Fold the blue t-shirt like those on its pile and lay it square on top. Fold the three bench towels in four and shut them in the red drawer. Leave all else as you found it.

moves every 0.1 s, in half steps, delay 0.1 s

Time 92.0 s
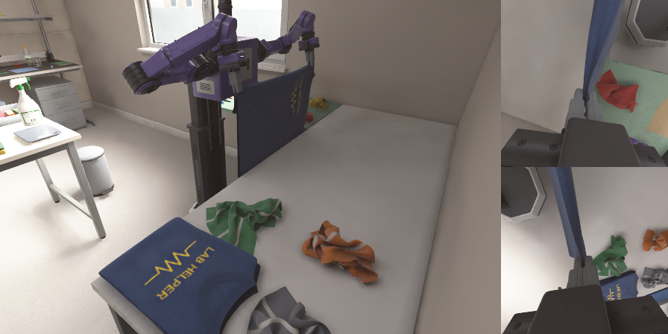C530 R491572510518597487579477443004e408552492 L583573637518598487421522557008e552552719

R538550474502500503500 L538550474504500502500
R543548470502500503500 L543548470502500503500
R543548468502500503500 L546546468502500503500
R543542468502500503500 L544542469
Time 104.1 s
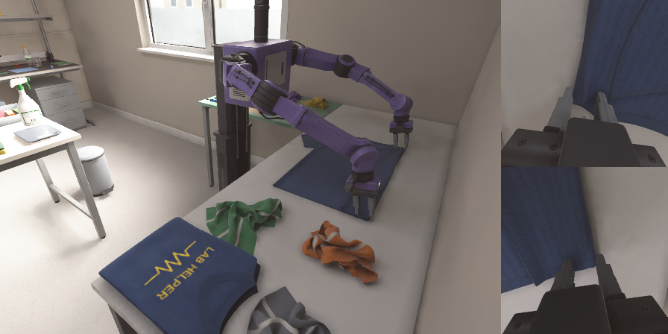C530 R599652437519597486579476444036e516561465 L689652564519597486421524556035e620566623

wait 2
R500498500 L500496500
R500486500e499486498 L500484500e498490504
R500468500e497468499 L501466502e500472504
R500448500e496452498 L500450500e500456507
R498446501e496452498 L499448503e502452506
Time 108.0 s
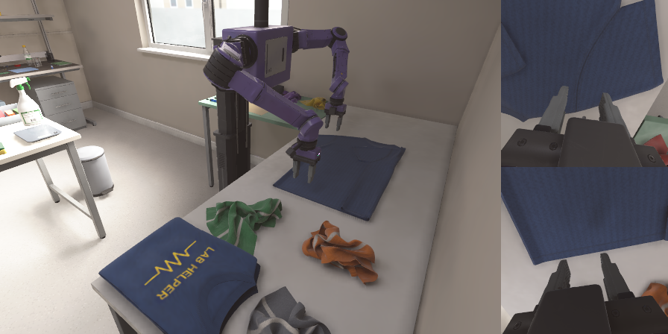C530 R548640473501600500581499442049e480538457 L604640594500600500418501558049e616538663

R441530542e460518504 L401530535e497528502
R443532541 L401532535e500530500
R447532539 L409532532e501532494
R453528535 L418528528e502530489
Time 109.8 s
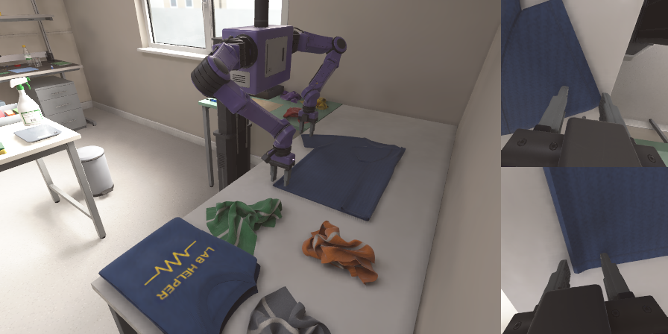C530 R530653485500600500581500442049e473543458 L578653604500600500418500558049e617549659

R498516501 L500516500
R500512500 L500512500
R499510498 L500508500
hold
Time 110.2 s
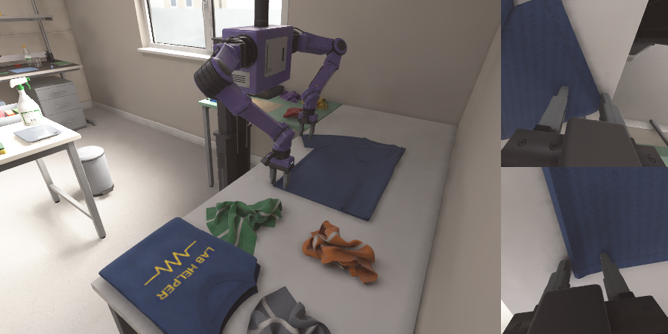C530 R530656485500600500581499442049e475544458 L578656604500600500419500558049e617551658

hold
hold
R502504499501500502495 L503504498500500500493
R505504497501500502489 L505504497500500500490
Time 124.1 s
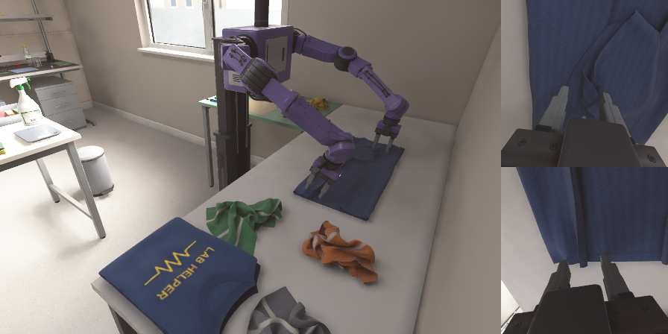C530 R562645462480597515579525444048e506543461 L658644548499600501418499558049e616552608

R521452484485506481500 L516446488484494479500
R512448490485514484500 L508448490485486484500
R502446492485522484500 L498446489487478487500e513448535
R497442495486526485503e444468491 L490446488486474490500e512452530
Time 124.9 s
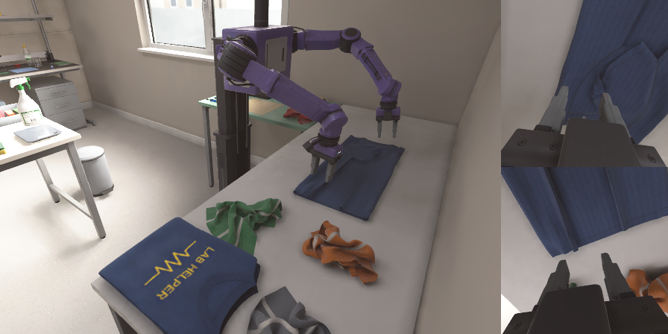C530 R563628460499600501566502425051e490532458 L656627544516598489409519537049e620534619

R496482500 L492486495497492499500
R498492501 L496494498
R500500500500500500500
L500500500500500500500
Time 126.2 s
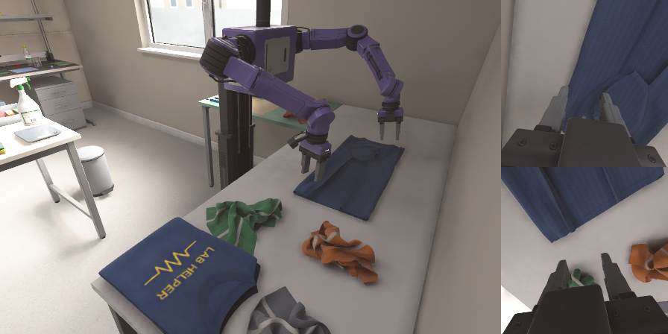C530 R545625449500600500551500414051e474531458 L650625518515598485414520547049e626532602

R497500500500502500500 L497500497 B516499427
L499500499 B517499424
B518499421
B518499421
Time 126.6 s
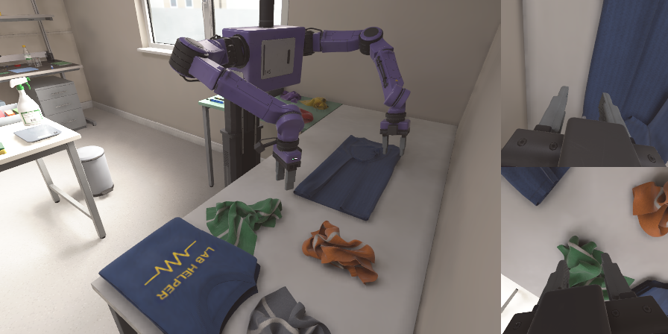C530 R522625440500600500533500406051e451531463 L638625486512598483425520562049e631532570

B517499424
B515499430
B514499438
B512499449
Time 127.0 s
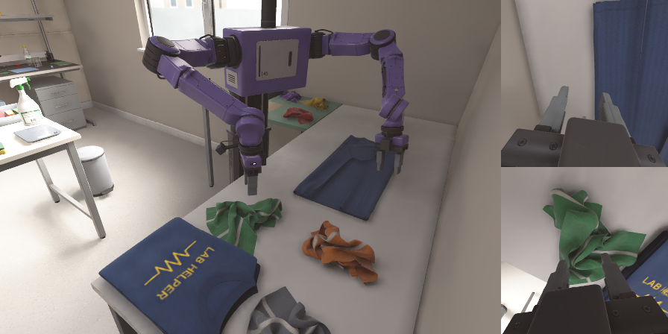C530 R495625435500600500513500401051e431531472 L619625456508598481439520577049e629532540

L503498504 B509499461
B506500474
R504498502 B503500488
R504498501500498500500 L504498506
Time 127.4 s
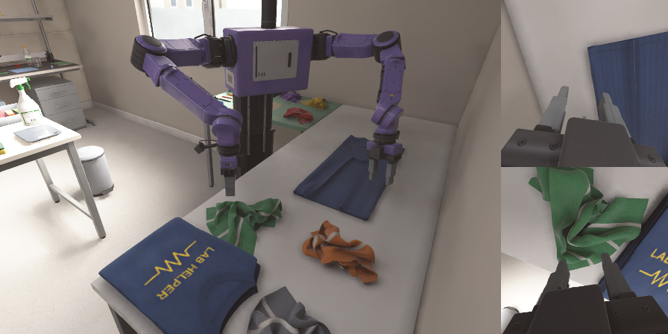C530 R484625434501600500505500400051e424531477 L609625445507598480446520582049e626532528

L503500503
R502500501
hold
L498500499
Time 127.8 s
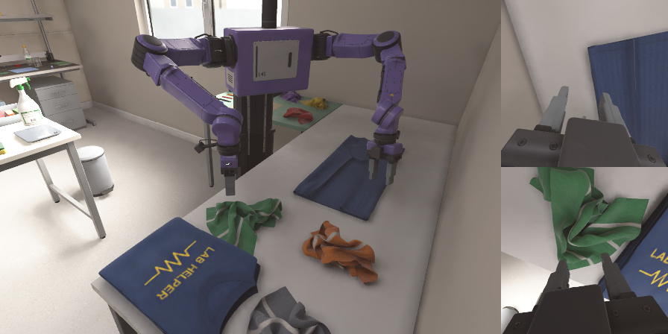C530 R485625434500600500506500400051e424531477 L610625446507598480445520581049e626532528

hold
hold
hold
E505501
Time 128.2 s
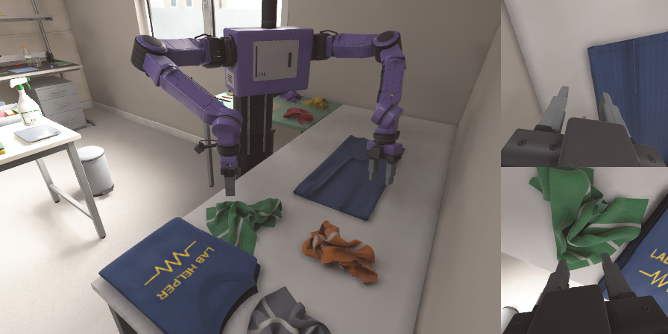C530 R485625434500600500506500400051e424531477 L610625446507598480445520581049e627532528

E526506
E553513
E575519
E575519
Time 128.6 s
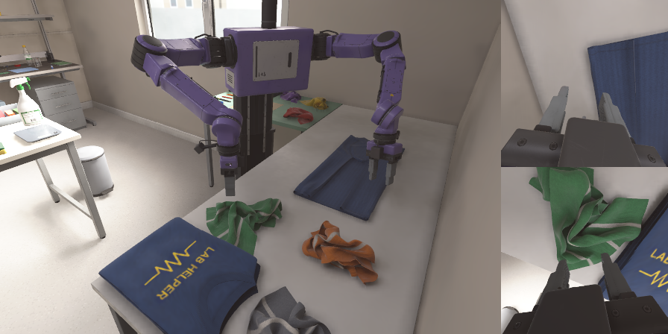C530 R485625434501600500506500400051e424531477 L610625446507598480445520581049e627532528

E553514
hold
hold
hold
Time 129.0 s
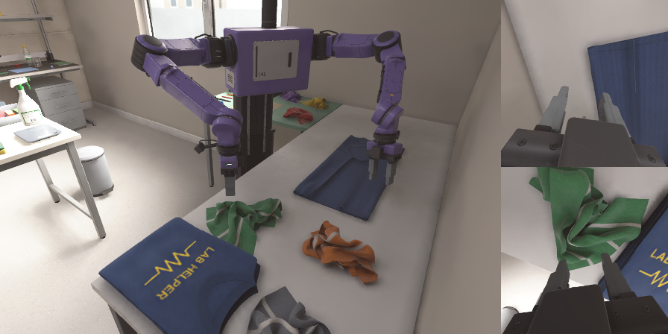C530 R485625434501600500506500400051e424531477 L610625446507598480445520581049e627532528

hold
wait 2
R509500505500502500500 L498500499501504498500
R519500511500506500497 L497502497503510500500
R534500519500510500500 L493506496504518498500
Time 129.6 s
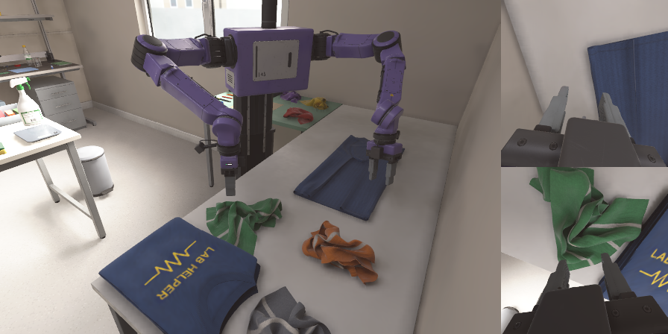C530 R486625435501600500504500400050e425531476 L610625446506598481448520583049e626532528

R547500525500514500500 L491510495505524497500
R560502531500516500500 L488512492507530495500
R569502536500518500500 L487514491508536497500
R572502539500520500500e549492477 L484516491508538497500
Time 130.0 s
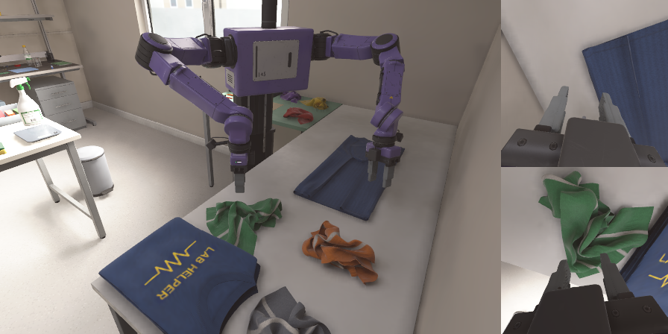C530 R496626440500600500495500400048e431529473 L608627445505599484463517591049e624535526

R574504540500522500500e548496478 L485518492508538497500
R574506540500522500500 L481520494508538497500
R575506539500520500500 L483522495510538495497
R575508539501520498500 L481524494510538495497
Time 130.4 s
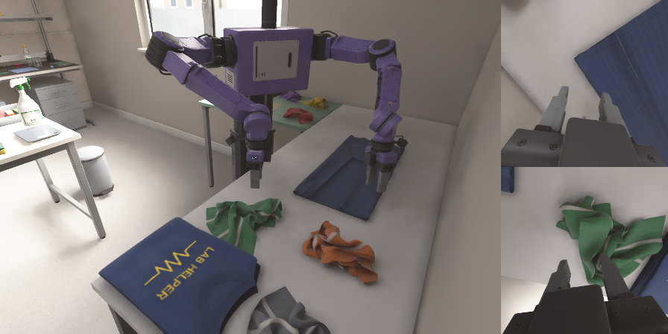C530 R509627447500600499482499402048e441528469 L605631444504599488486512598048e621539523

R573508538501520498500 L481524494508538497500
R573510538501522498500e567504484 L481524494508538497500
R573510538500522500497e567504487 L483526495507538495500e476532487
R574512540500522500500e570506490 L481526497508538494500
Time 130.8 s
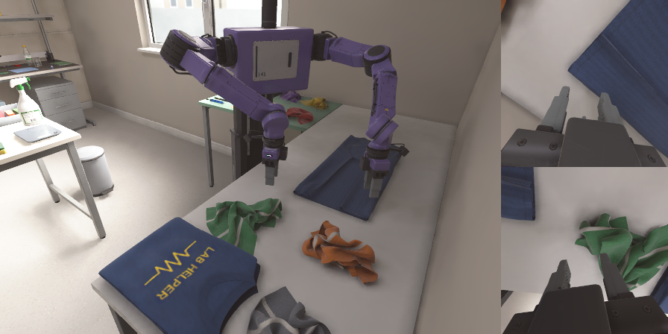C530 R522628454500600500469500405045e453527466 L602635442504600493510507599046e616544520

R574514540500520500500e575504494 L480528496507538495500
R575522539500520500500e578510496 L480528496505536497500
R575532539500520500500e581518499 L478532494504536498500
R576550537500522500500e584534501 L479534497503536497500
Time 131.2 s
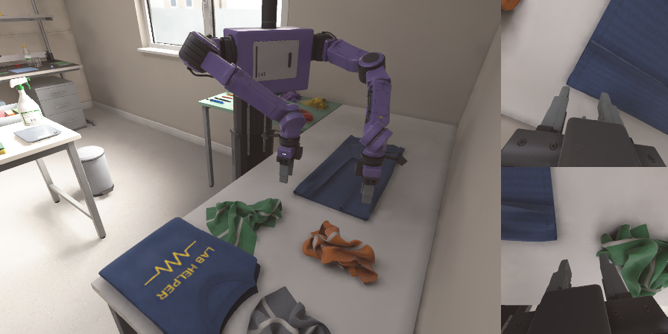C530 R536632461499600500457500410045e467529465 L598641442505600496533502595046e611550518

R575564536501522498500e583544506 L476536497503536497500
R569572534500520497500e581552510 L477536499501534498500
R560568531498518499500 L479532497501530498500
R548556524498514499500 L483526498500522500500
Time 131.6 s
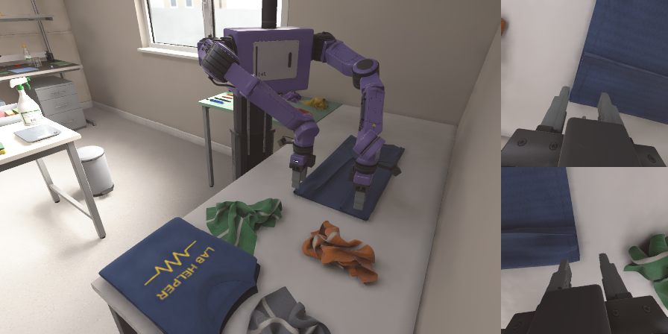C530 R548644467500600500446500416045e482537467 L594647441506600496552500585046e606555517

R535540517500510500500 L487518499500516500500
R519522509 L493510502
L497504500
R500502500
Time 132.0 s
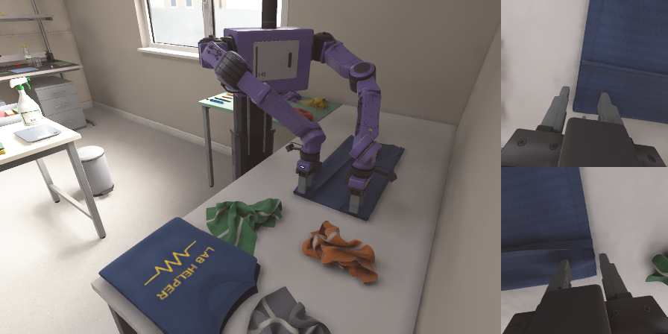C530 R553649469499600500442500419045e488541469 L592649441505600496558500581046e605556517

L500500500
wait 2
R500504503501500498500 L502504501501500498500
R500508503 L502508504
R500514503503500497500e489518498 L502514510504500498500
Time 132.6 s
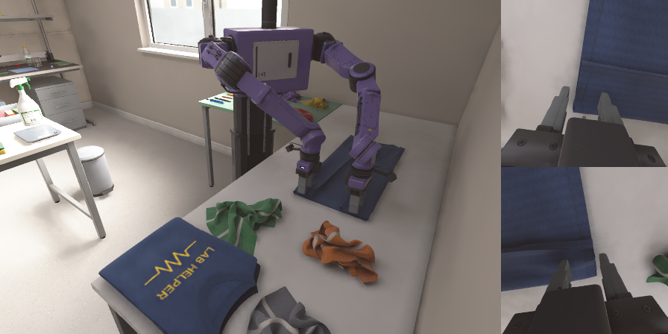C530 R553650470500600501442501419045e488542469 L592650441506600496558500581046e604557517

R500518503504500495500e489522498 L504518511507500498500
R502520504507500495500 L504520511507500498500
R502520504 L502520507507500498500
R502518501503500497500 L500516503
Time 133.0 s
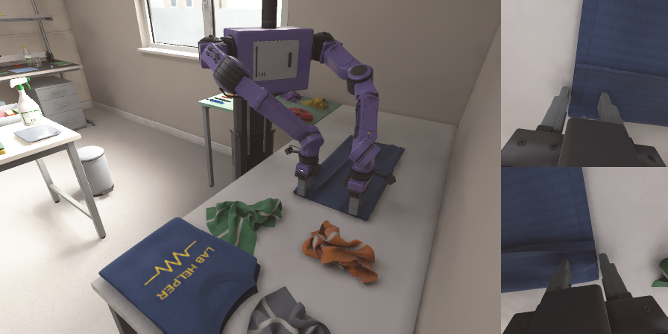C530 R553653470502600503442504419045e486546468 L593653443507600500558496581046e601559517

R502516501 L499516502
R500512500 L500510500
R500508500 L500510500
R500506500
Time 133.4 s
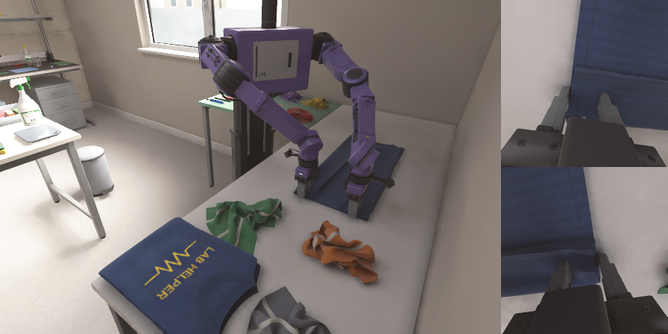C530 R553656470503600504442505419045e487547469 L593655443507600501558495581046e599562516

L500504500
hold
hold
R500502503500500500494 L502504501500500500493
R502502504500500500490 L503504505500500500490
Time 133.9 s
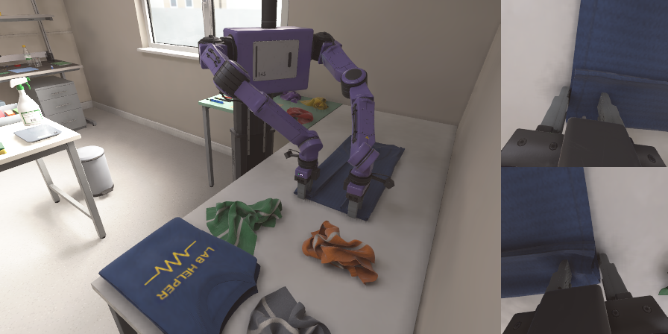C530 R553656470504600504442506419040e487547469 L593656443507600501558495581040e598562516

R503502505 L505504507500500500493
R503504505500500503492 L505504507500500500490
R505504507 L505504507500500500495
R503504505500500500495 L505504507500500500496
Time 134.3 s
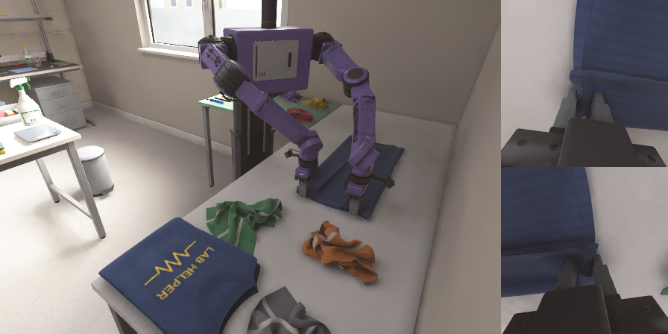C530 R554656471503600504442505419027e488547469 L594656444507600501558495581027e600561517

R505504507500500500500 L506504505
R503504505500500500494 L506504505500500500493
R505504507 L506504505
R503504505500500500494 L506504505500500500494
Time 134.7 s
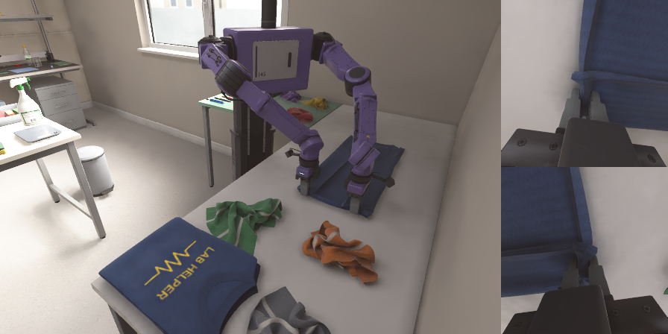C530 R555656472503600504442505419017e488547469 L594656445507600501558495581016e602560517

R505504507 L506504505
R503504505500500500496 L505504507500500500495
R505504507 L506504508
R505504507 L506504508
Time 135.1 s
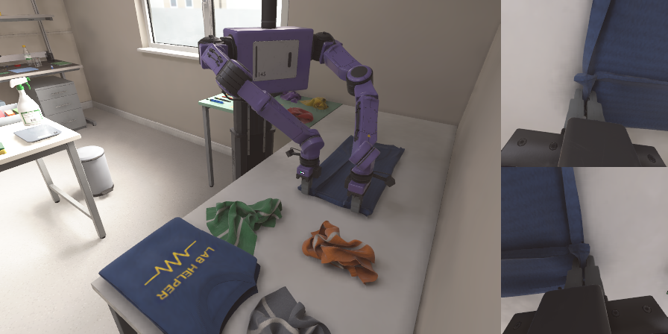C530 R555656473504600504442505419008e489547469 L595656446507600501558495581008e604559518

hold
hold
R499504502
hold
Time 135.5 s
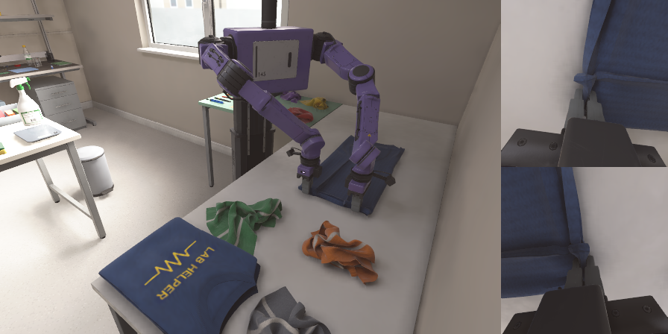C530 R556656474504600504442505419008e489547470 L595656447507600501558495581008e605559518

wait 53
R499496502499500502500 L502496501
R500484503 L502484501499500502500
R500468503496500502500e495476496 L504468501497500503500
R500452503493500502500 L506452500495500503500
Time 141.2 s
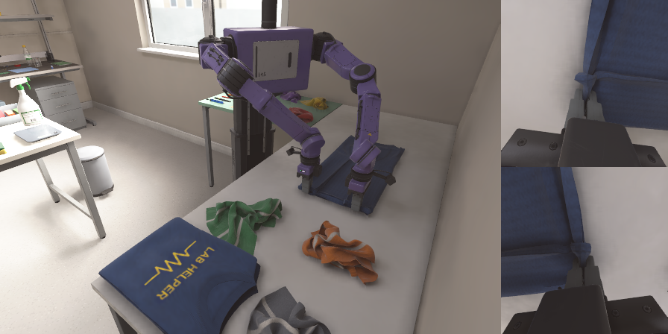C530 R556653474503600503442504419007e489545469 L596653447507600500558496581008e608557518

R499440504492500501500 L503440500495500503500
R500432503492500501500 L500432500495500503500e542456513
R499428502 L500428500
R500426500e484452497 L500426500
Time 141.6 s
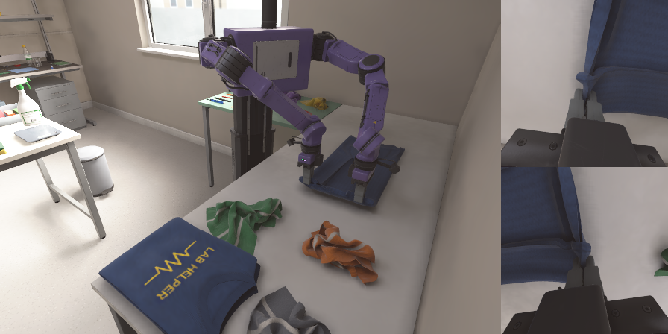C530 R556640474503600498442500419007e488535469 L596640447505600497558500581008e615549520

R500426500e483452498 L501426498
R499426502e480456499 L500426500
R499426502e483456501 L500426500
R500426503e482456503 L500424500
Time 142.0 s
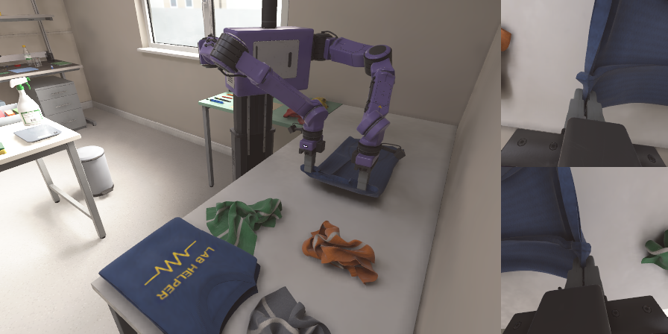C530 R556628475503600498442500419007e484527468 L596629447505600497558500581008e618540522

R500426500e483458504 L502426501
R500426500e482458505 L502426501
R500426500e482460505 L500426500
R499426502e483462507 L500426500
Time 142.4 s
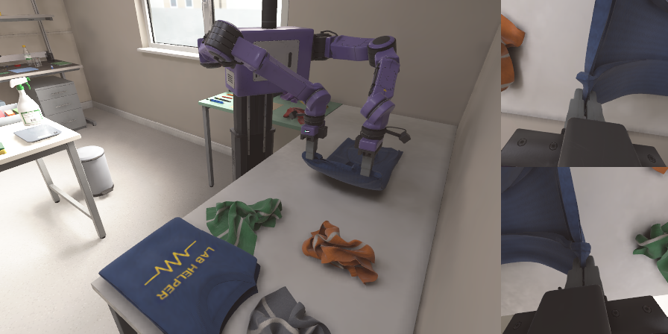C530 R556615475503600498442500419007e481519469 L596615447505600497558500581008e621533523

R499426502 L502426501
R500428503 L500426503
R503426503 L502424504
R503426503e487466512 L502426504e508468512
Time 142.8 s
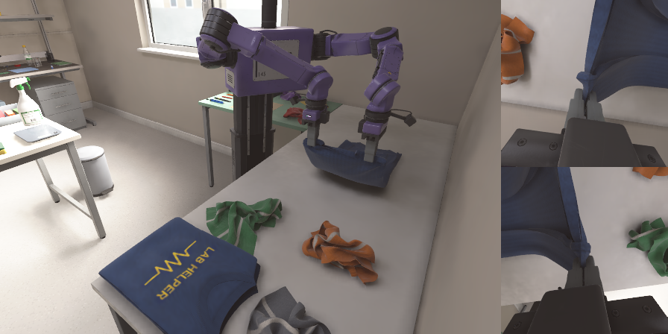C530 R556602475503600498442500419007e478512471 L596602447505600497558500581008e622526525

R503426505e487468512 L503426503
R502428504e487470512 L503428503
R503432505e489470512 L502432504
R502440504 L503440505
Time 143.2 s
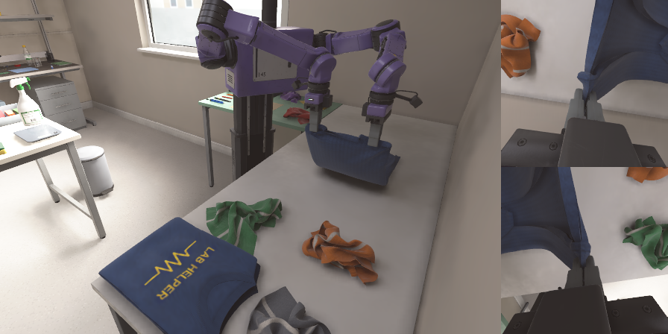C530 R557588476503600498442500419007e476506473 L597588448504600497558500581008e623521527

R502454504 L502454504
R502468501 L503466503
R500482500 L500482500
hold
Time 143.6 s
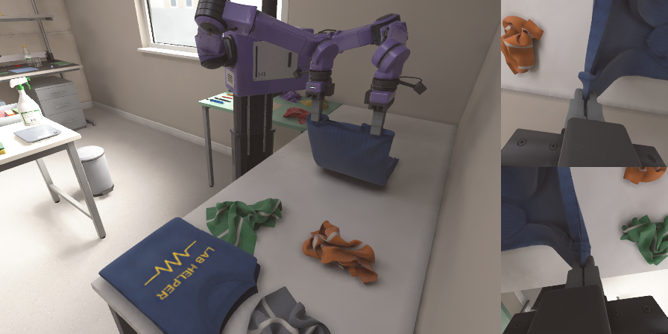C530 R557582476503600498442500419007e475503475 L597582449504600497558500581008e623517529

hold
R500500500 L500500500
hold
hold
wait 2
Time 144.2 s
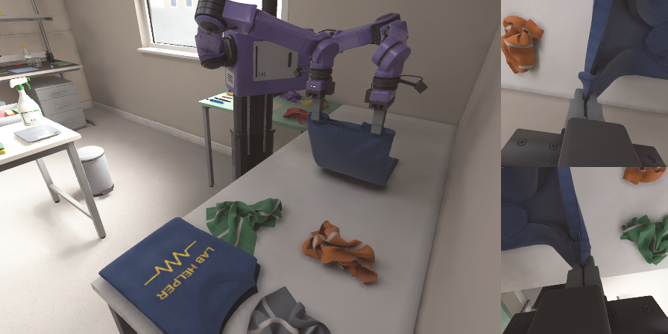C530 R557582476503600498442500419007e475503475 L597582448504600497558500581008e623517529

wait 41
R495498496499500502500 L495496496499500502500
R491494489497500503500 L491494489496500502500
R484490478493500505500 L486490480493500505500
R480488472492500506500 L480488472492500506500
R473486464488500508500 L473484464489500509500
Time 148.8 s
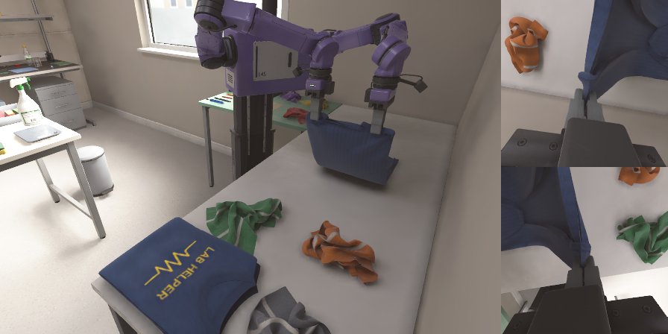C530 R554580472500600494442495419007e474501475 L595580445501600493558504581008e621517528

R470484461488500508500e486490504 L469484460486500509500
R467482458486500509500e486490504 L469482457486500509500
R467482458486500509500e486490504 L469482457486500509500
R469480457486500509500e489488506 L469480457486500509500
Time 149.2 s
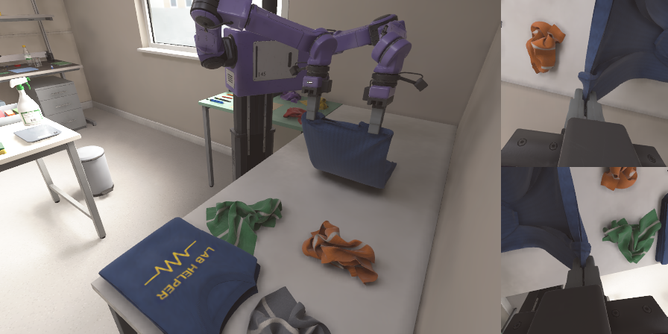C530 R549578466495599487442487419007e471499476 L590578438496599487558513581008e618518525

R469480457488500511500 L470482458485500508500
R470482461488500511500 L470482461486500509500
R474484466489500509500 L474484466488500508500
R480488474492500506500 L478486473492500506500
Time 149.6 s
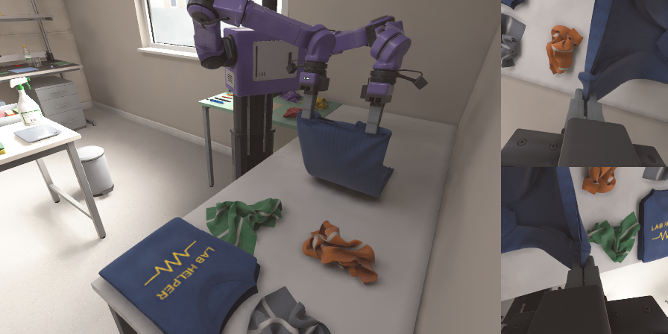C530 R544575458490597480443478421007e470497477 L585575431491597479557522579008e615519522

R486492480493500505500 L486490480493500505500
hold
R497498495
hold
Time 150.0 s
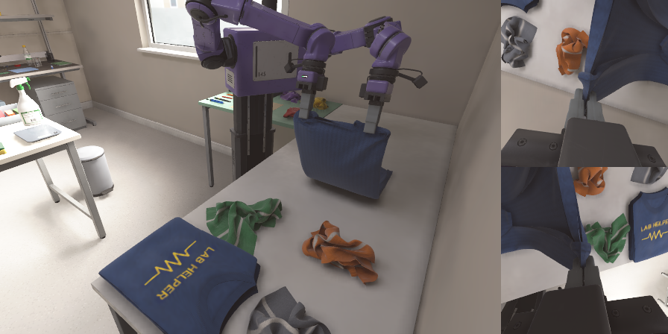C530 R542574456488597477444474421007e469496478 L583574428489597476556526579008e614519521

hold
hold
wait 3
L500498500
hold
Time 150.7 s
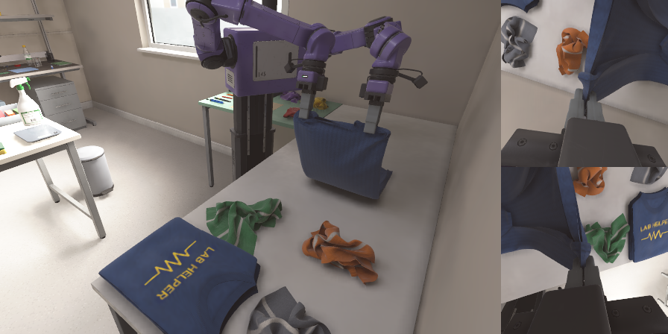C530 R542574456488597477444474421007e469496478 L583573428489597476556526579008e614519522

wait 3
R503502508501500498500 L505502507501500498500
R510504516503500497500 L511506515503500497500
R520508528505500494500 L520510528505500494500e522500514
R528512538509500492500 L527512536508500494500
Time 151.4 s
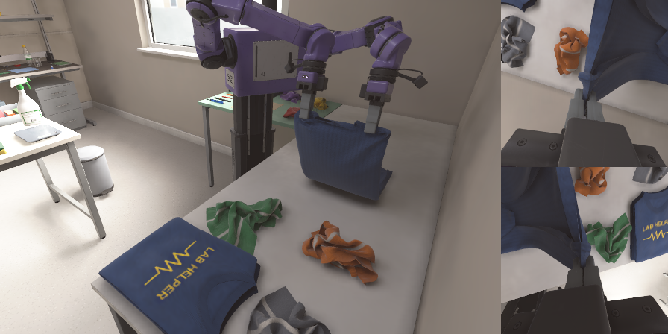C530 R544574458489597478443476421007e470496478 L584574430491597478557524579008e615519523

R534518546511500491500e512514492 L534518546512500492500
R537522551512500489500e514516491 L539522550514500491500
R539526553512500489500e516518490 L540526554514500491500
R540526554513500488500 L540526554515500489500
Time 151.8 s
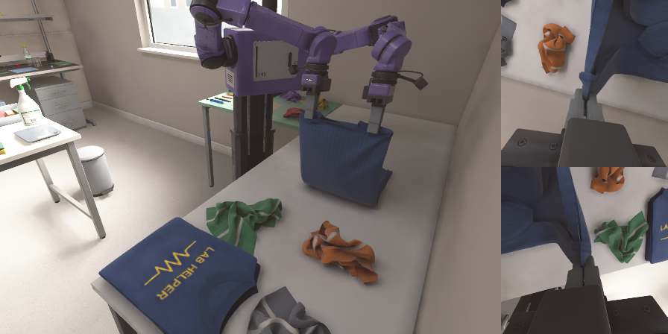C530 R550578466495599485442485420007e472499477 L591578439496599485557515580008e621518526

R540530554513500488500 L539528553515500489500
R539530553513500488500 L539530553515500489500
R537530551512500486500 L537530551514500491500
R536532550511500488500e519522490 L536532550512500492500
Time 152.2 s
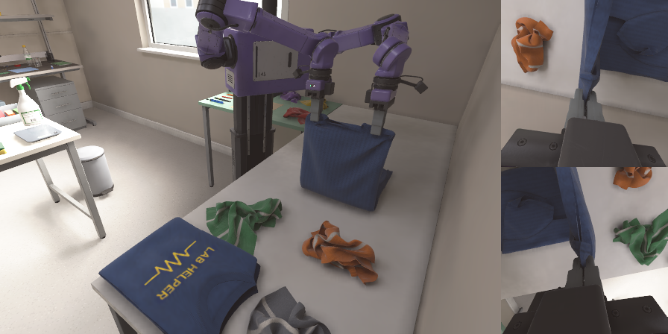C530 R557583476503600493442496419007e476502476 L598583448502600493558504581008e625518530

R534532549e525522493 L536534547510500495500e528510522
R533536545505500497500e534520498 L534536546507500495500e533514526
R533538545504498498500e540516503 L533538545
R534540543504498498500e540516503 L534538543503500497500
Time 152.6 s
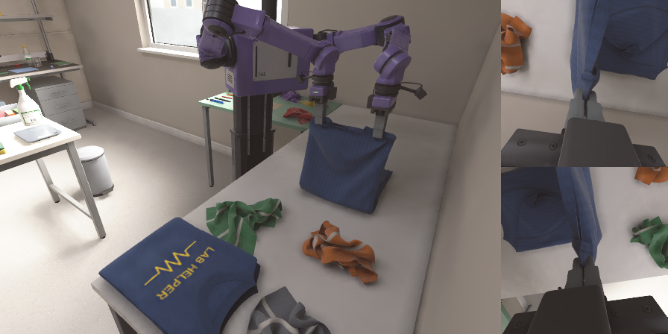C530 R563590484506600497442501419007e482505475 L604590457505600498558499581008e630519535

R533540545503500497500e541518504 L533540545
R531542543503500497500e541520504 L531542543504500498500
R530544542503500497500e540522506 L530546542504500498500
R530546539503500497500e540524506 L530546539
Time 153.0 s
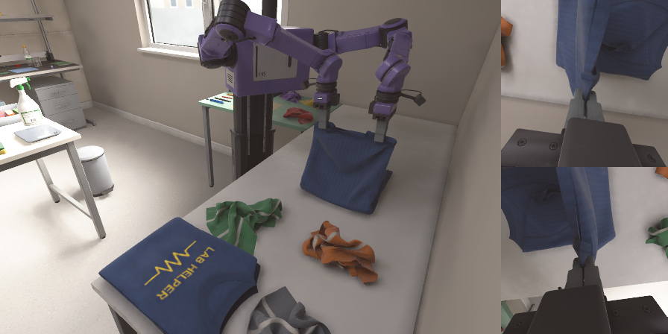C530 R569597492507600499442503419007e490509476 L609597464506600499558497581008e636522540

R525544535e537526506 L528546535503500497500
R523540531501500498500e533522508 L523540531503500497500
R517532523501500498500 L519532524
R511524518 L511522518
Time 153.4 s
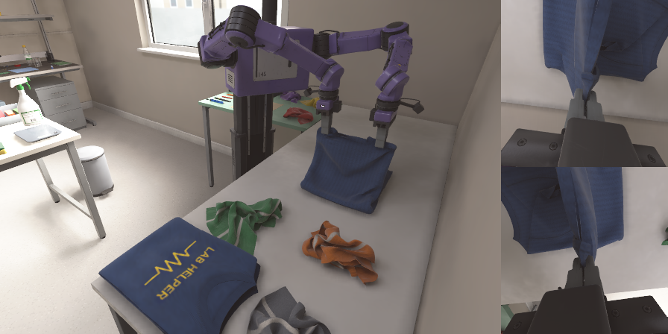C530 R574605498508600500442504419007e496513477 L614605470507600501558495581007e639525544

R505512510501500498500 L506512511
L502506504
hold
R500500500
